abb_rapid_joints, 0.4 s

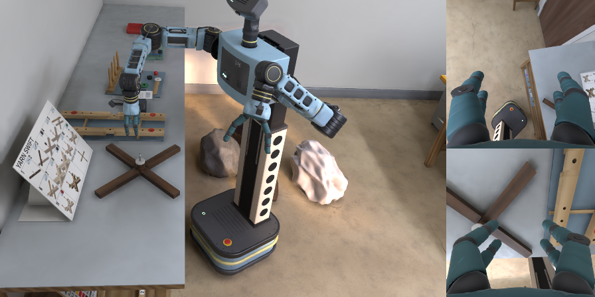R joints 95 33 -106 86 -85 78 -7, 518 -146 150, -2 -2 -100, -51 -86 2, 68, tips 19 -42 132, 19 42 131, -19 42 131, -19 -42 131. L joints 129 91 -88 115 -97 109 -23, 402 471 436, 42 24 -88, 73 -67 16, 112, tips 19 66 131, 19 -66 131, -19 -66 131, -19 66 131. Torso joints 757. Base. Camera 1076 1238 1196, -48 -63 -61, -83 56 7
T_ROB_R: MoveAbsJ [94.7,32.7,-105.9,86.1,-84.9,78.1,-6.7], vmax, fine, tool0;
T_ROB_R: g_MoveTo 68.0;
T_ROB_R: Set_thumb [18.6,-42.3,131.5];
T_ROB_R: Set_index [18.6,41.9,131.2];
T_ROB_R: Set_middle [-18.6,42.0,131.2];
T_ROB_R: Set_ring [-18.6,-41.7,131.2];
T_ROB_L: MoveAbsJ [129.4,91.2,-88.5,114.5,-97.3,109.3,-23.1], vmax, fine, tool0;
T_ROB_L: g_MoveTo 111.7;
T_ROB_L: Set_thumb [18.6,66.1,131.0];
T_ROB_L: Set_index [18.6,-66.1,131.1];
T_ROB_L: Set_middle [-18.6,-66.1,131.1];
T_ROB_L: Set_ring [-18.6,66.1,131.0];
Set_torso [757.0];
Set_base [0.0,0.0,0.0];

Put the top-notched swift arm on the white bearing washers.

T_ROB_R: MoveAbsJ [96.5,53.8,-107.6,98.1,-87.9,78.1,-15.8], vmax, fine, tool0;
T_ROB_R: g_MoveTo 47.9;
T_ROB_R: Set_thumb [18.6,-32.0,131.1];
T_ROB_R: Set_index [18.6,30.5,130.8];
T_ROB_R: Set_middle [-18.6,30.3,130.8];
T_ROB_R: Set_ring [-18.6,-30.1,130.8];
T_ROB_L: MoveAbsJ [129.3,91.2,-88.5,114.5,-97.3,109.3,-23.1], vmax, fine, tool0;
Set_base [-0.1,0.1,0.0];
